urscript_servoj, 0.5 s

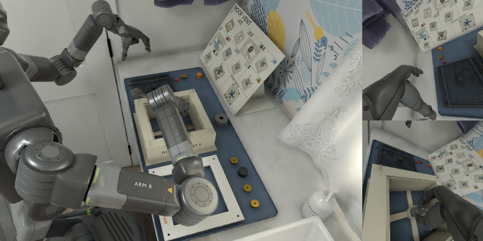R joints 62 38 -68 117 46 -75 44, 447 -66 70, 0 0 -100, 87 49 0, 24, tips 15 26 124, 24 65 126, 6 65 125, -10 43 56, -22 42 51. L joints 41 29 -11 111 31 -106 20, 504 271 148, 0 0 -100, -100 0 0, 96, tips 15 12 123, 24 -105 124, 6 -106 125, -10 -40 66, -22 -39 60. Torso joints 348. Base. Camera 38 -630 822, 42 53 -74, 80 -61 2
servoj([1.0843, 0.6554, -1.1931, 2.0349, 0.7986, -1.3151, 0.7642]) # right
rq_move(191) # right
set_thumb([0.015, 0.026, 0.124]) # right
set_index([0.024, 0.065, 0.126]) # right
set_middle([0.006, 0.065, 0.125]) # right
set_ring([-0.010, 0.043, 0.056]) # right
set_little([-0.022, 0.042, 0.051]) # right
servoj([0.7144, 0.5080, -0.1973, 1.9357, 0.5327, -1.8532, 0.3545]) # left
rq_move(0) # left
set_thumb([0.015, 0.012, 0.123]) # left
set_index([0.024, -0.105, 0.124]) # left
set_middle([0.006, -0.106, 0.125]) # left
set_ring([-0.010, -0.040, 0.066]) # left
set_little([-0.022, -0.039, 0.060]) # left
set_torso([0.348])
set_base([0.000, 0.000, 0.0000])

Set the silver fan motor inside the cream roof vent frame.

servoj([1.0343, 0.6620, -1.2104, 2.0340, 0.7246, -1.2622, 0.7745]) # right
rq_move(229) # right
set_thumb([0.017, 0.048, 0.117]) # right
set_index([0.022, 0.054, 0.122]) # right
set_middle([0.006, 0.054, 0.121]) # right
set_little([-0.021, 0.041, 0.052]) # right
set_ring([-0.010, -0.040, 0.067]) # left
set_little([-0.021, -0.039, 0.060]) # left
set_base([0.000, 0.000, -0.0001])
